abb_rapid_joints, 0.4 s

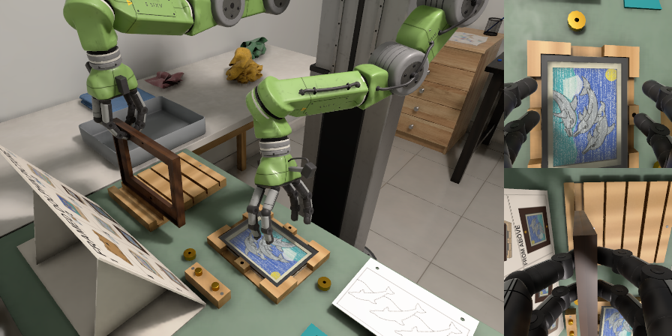R joints -1 1 76 26 130 133 -49, 551 -194 222, -5 0 -100, -100 -1 5, 3, tips 18 -8 145, 18 11 146, -18 11 146, -18 -8 145. L joints -22 -34 60 66 121 108 -15, 432 164 89, 21 36 -91, 98 -8 19, 98, tips 19 59 147, 18 -56 146, -18 -57 147, -18 56 146. Torso joints 807. Base. Camera 866 480 610, -60 -56 -58, -68 73 0
T_ROB_R: MoveAbsJ [-0.7,1.1,75.9,25.8,130.4,133.5,-49.1], vmax, fine, tool0;
T_ROB_R: g_MoveTo 3.3;
T_ROB_R: Set_thumb [18.3,-8.2,145.5];
T_ROB_R: Set_index [18.4,11.2,145.7];
T_ROB_R: Set_middle [-18.4,11.4,146.0];
T_ROB_R: Set_ring [-18.4,-7.8,145.2];
T_ROB_L: MoveAbsJ [-22.4,-33.6,60.1,66.4,121.1,108.4,-15.3], vmax, fine, tool0;
T_ROB_L: g_MoveTo 98.1;
T_ROB_L: Set_thumb [18.6,58.6,146.6];
T_ROB_L: Set_index [18.4,-55.6,146.5];
T_ROB_L: Set_middle [-18.4,-57.2,146.8];
T_ROB_L: Set_ring [-18.4,56.0,146.4];
Set_torso [806.9];
Set_base [0.0,0.0,0.0];

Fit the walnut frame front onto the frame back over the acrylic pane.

T_ROB_R: MoveAbsJ [-5.2,7.3,75.6,18.9,126.5,140.4,-50.2], vmax, fine, tool0;
T_ROB_R: g_MoveTo 0.0;
T_ROB_R: Set_thumb [18.3,17.0,131.4];
T_ROB_R: Set_index [18.4,-28.6,118.5];
T_ROB_R: Set_middle [-18.4,-29.5,117.9];
T_ROB_R: Set_ring [-18.4,29.0,119.1];
T_ROB_L: MoveAbsJ [-30.7,-48.0,54.1,87.1,124.2,89.7,6.5], vmax, fine, tool0;
T_ROB_L: g_MoveTo 68.4;
T_ROB_L: Set_thumb [18.6,47.3,146.7];
T_ROB_L: Set_index [18.4,-35.1,135.2];
T_ROB_L: Set_middle [-18.4,-39.1,139.9];
T_ROB_L: Set_ring [-18.4,36.4,136.6];
Set_base [0.0,0.1,0.0];
